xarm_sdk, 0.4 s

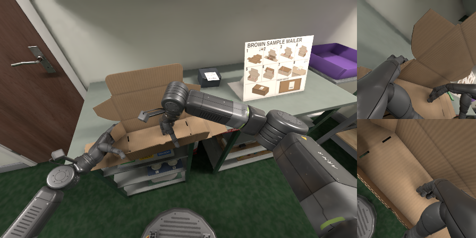R 408 58 885, -32 -22 -92, 75 53 -39, 96, tips 16 -13 123, 21 103 125, 4 99 126, -12 101 122, -28 103 103. L 383 223 912, 32 -94 -7, -95 -32 4, 96, tips 22 38 104, 19 -123 111, 4 -131 108, -13 -131 104, -31 -125 83. Base. Head 3 45. Camera 98 6 1356, 66 4 -75, 6 -100 0
right.set_servo_cartesian([408.0, 58.2, 885.4, -157.0, -0.6, 125.1])
right.set_gripper_position(850)
right.move_thumb(16.1, -13.4, 122.6)
right.move_index(20.8, 102.7, 125.2)
right.move_middle(4.5, 99.4, 125.6)
right.move_ring(-12.1, 101.5, 122.5)
right.move_little(-28.2, 102.9, 103.1)
left.set_servo_cartesian([382.6, 222.9, 911.8, 152.3, -85.7, -43.5])
left.set_gripper_position(850)
left.move_thumb(22.0, 38.1, 104.3)
left.move_index(18.9, -123.3, 110.7)
left.move_middle(4.1, -130.6, 108.1)
left.move_ring(-12.6, -131.1, 104.4)
left.move_little(-30.7, -125.0, 83.4)
base.move(0.0, 0.0, 0.0)
head.move(3.2, 45.3)

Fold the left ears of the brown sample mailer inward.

right.set_servo_cartesian([406.8, 57.7, 883.6, -156.2, -0.3, 125.1])
right.move_thumb(15.5, -12.5, 123.7)
right.move_index(21.1, 105.9, 124.2)
right.move_middle(3.7, 112.4, 124.4)
right.move_ring(-12.8, 111.1, 120.5)
right.move_little(-28.2, 104.2, 102.2)
left.set_servo_cartesian([382.7, 221.8, 907.4, 153.0, -88.2, -43.5])
left.move_thumb(10.0, 38.9, 101.4)
left.move_index(20.1, -126.9, 108.7)
left.move_middle(4.1, -130.7, 108.0)
left.move_ring(-12.7, -131.2, 104.1)
left.move_little(-31.0, -125.3, 83.3)
base.move(0.1, -0.1, 0.0)
